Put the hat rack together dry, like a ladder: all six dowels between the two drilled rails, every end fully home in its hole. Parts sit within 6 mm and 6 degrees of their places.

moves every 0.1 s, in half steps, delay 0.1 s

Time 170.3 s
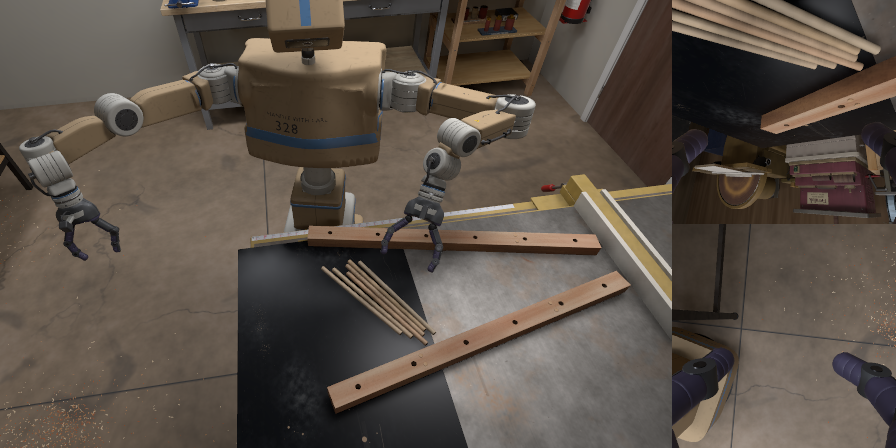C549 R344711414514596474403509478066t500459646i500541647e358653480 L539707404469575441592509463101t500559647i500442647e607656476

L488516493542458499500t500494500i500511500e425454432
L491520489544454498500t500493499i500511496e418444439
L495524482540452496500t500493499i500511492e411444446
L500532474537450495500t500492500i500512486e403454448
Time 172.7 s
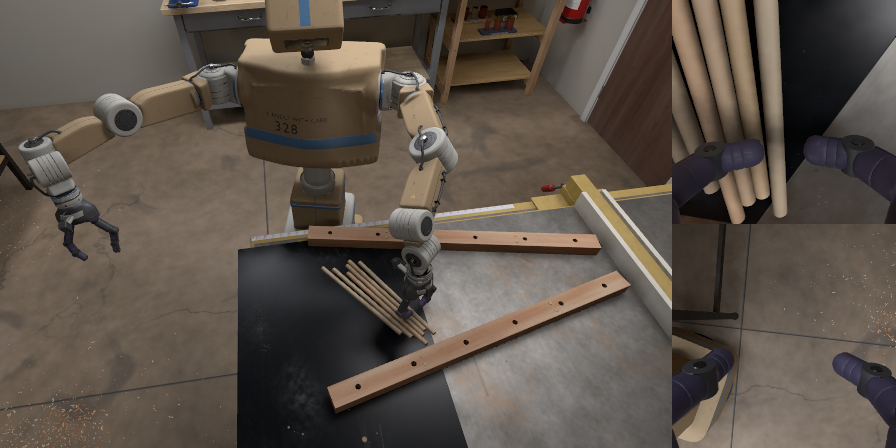C549 R344711414514596474403509478066t500459646i500541647e358653480 L546744388506600494577500563023t500520630i500480631e553658445

L512508516
L519508519
L524506523i500498503
L529506527i500497504
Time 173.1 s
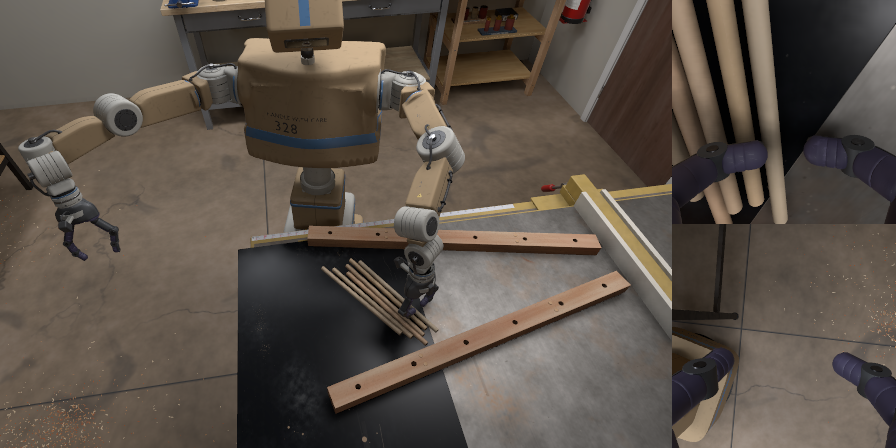C549 R344711414514596474403509478066t500459646i500541647e358653480 L548745390505600493577500563021t500520630i500483628e558658445

L533506529
L533504529i500496504
L530504528
L524502523
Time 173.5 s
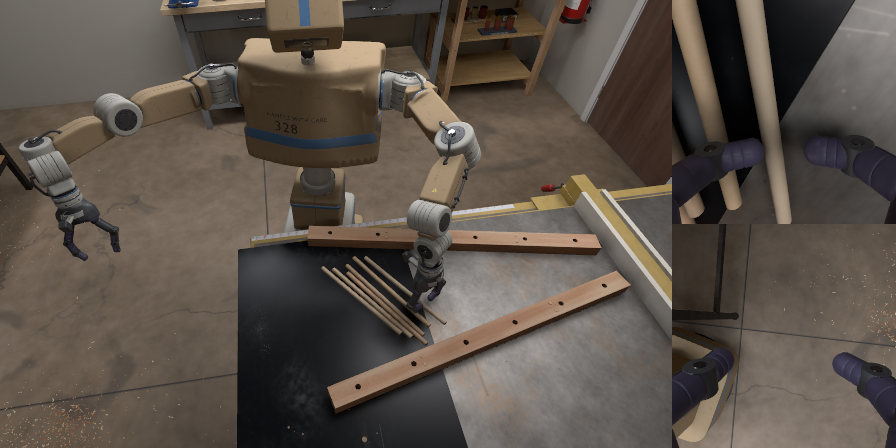C549 R344711414514596474403509478066t500459646i500541647e358653480 L554746395505600493577501563024t500520630i500479632e568657448

L518502517
Li500501500
L504500507i500501499
hold
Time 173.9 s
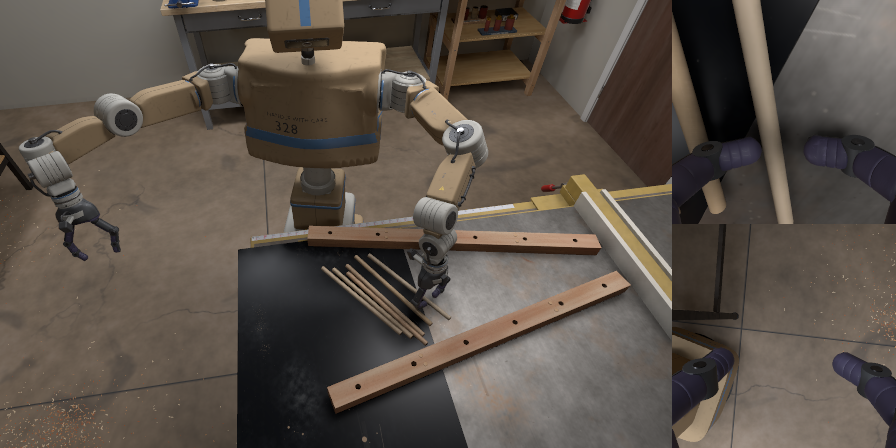C549 R344711414514596475403509478066t500459646i500541647e358653480 L557747397505600493577500563025t500520630i500478633e573657449

Li500501499
Li500501499
Li500501499
hold
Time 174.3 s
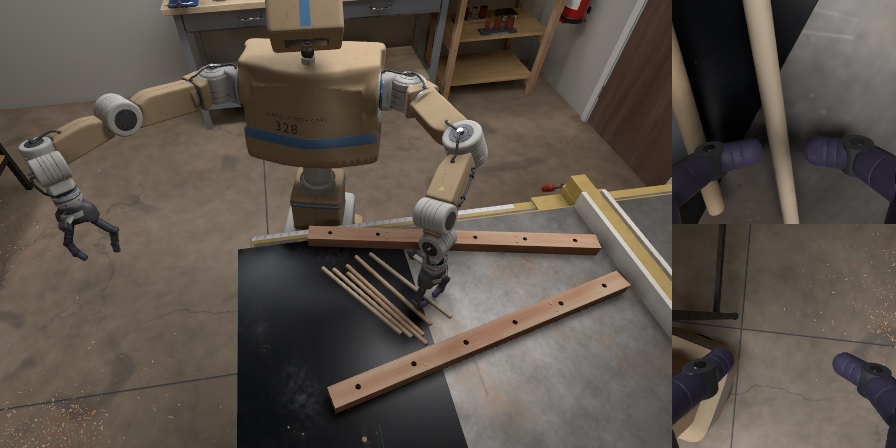C549 R344711414514596474403509478066t500459646i500541647e358653480 L557747398506600493577500563024t500520630i500480631e572657449

L499498503500496500500
L498498501500494500500t500497500i500504500
L497500502500492500500t500495500i500505500
L496500500498490501500i500505500
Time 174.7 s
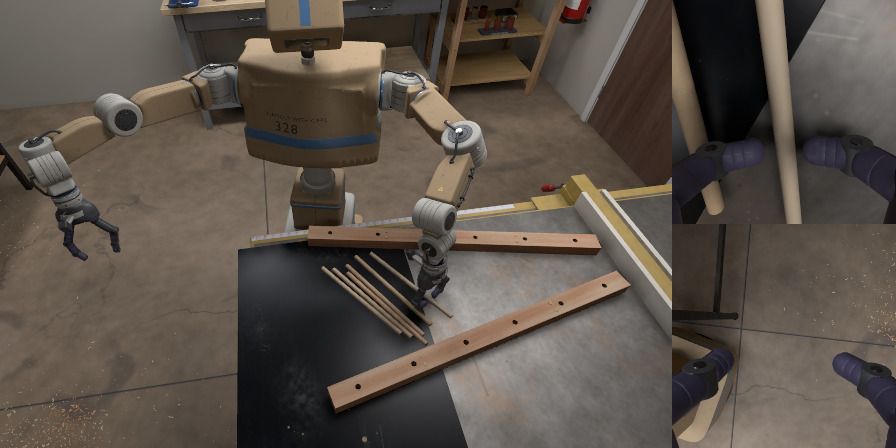C549 R344711414514596474403509478066t500459646i500541647e358653480 L557747398506600494576500565022t500519630i500481631e572657449

L497500502t500496500i500505500
L499500503t500497500i500505500
Lt500497500i500505500
Lt500497500i500505500
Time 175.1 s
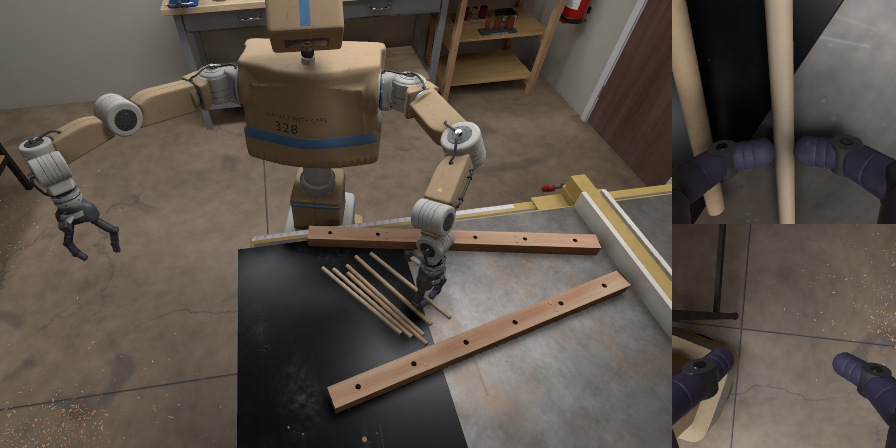C549 R344711414514596474403509478066t500459646i500541647e358653480 L556747397506600493573500568011t500514630i500487631e572657449

L501498502t500496497i500509495
L501498502t500489491i500519486
L502496503t500483486i500527477
Li500526479
L500494504t500483489i500527480
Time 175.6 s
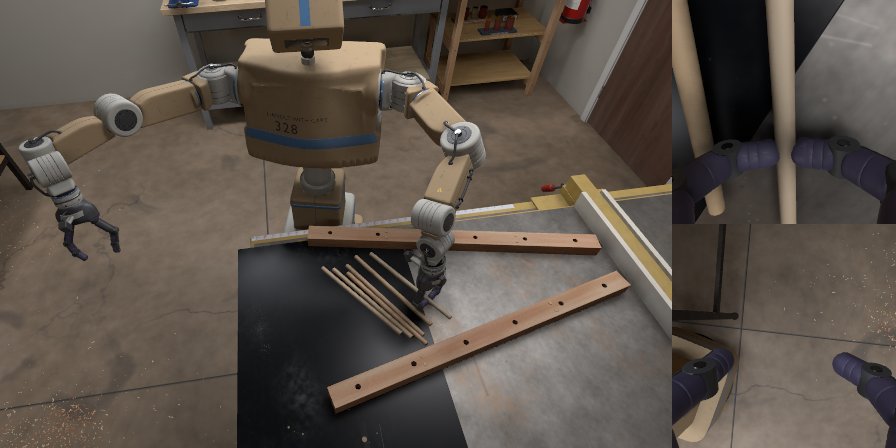C549 R344711413514596475403509478066t500459646i500541647e358653480 L556747397506600493573500568005t500512628i500490629e571657449

hold
hold
Li500527479
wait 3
Le486488497
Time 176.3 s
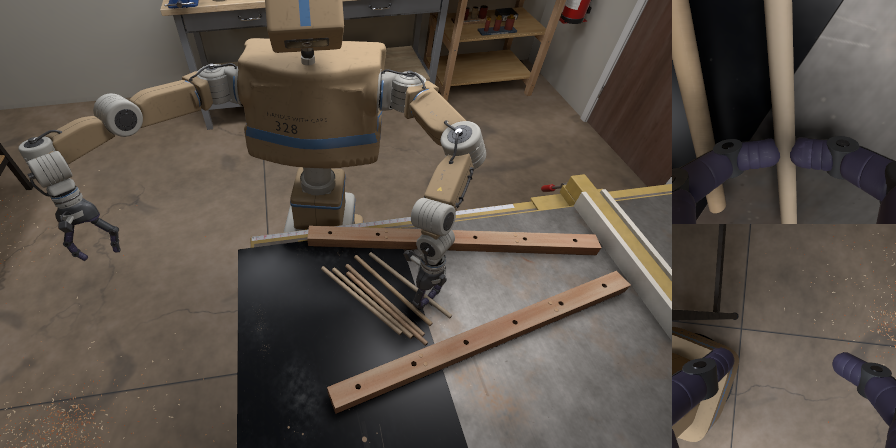C549 R344711414514596474403509478066t500459646i500541647e358653480 L556747397506600493573500568004t500511629i500491630e572657449

hold
L502494503
L502492503
L503480501
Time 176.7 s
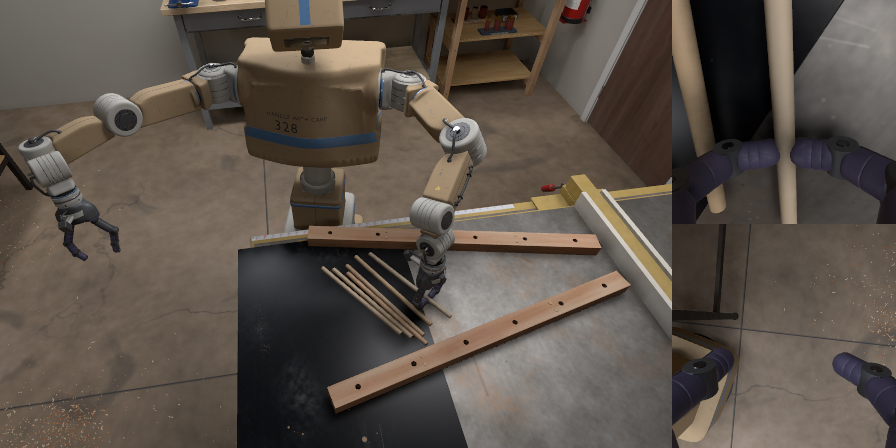C549 R344711414514596474403509478066t500459646i500541647e358652480 L556747397506600493573500568004t500511629i500491630e571655449

L503466501
L504454500498496504500
L509444492495492510500
L517442482489486519500
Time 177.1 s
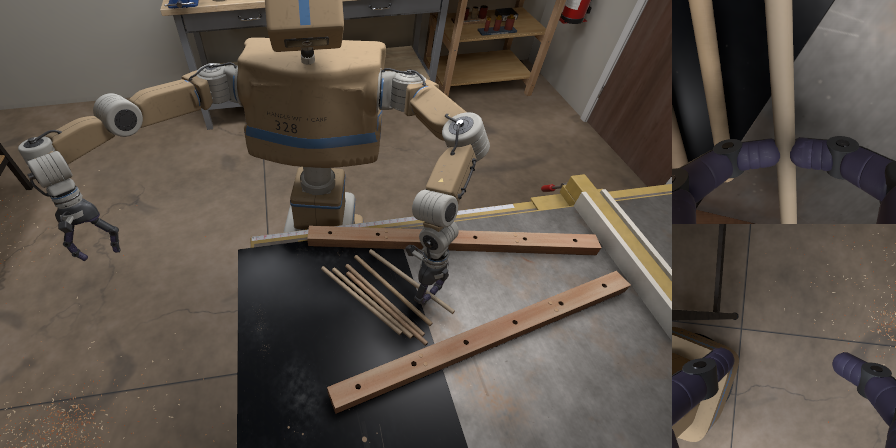C549 R344711413514596474403509478066t500459646i500541647e358652480 L556741397505600492572502569004t500511629i500491630e572652450

L527444471483478530500
L534450464482470538500
L540458462485464543500
L542462461489462545500
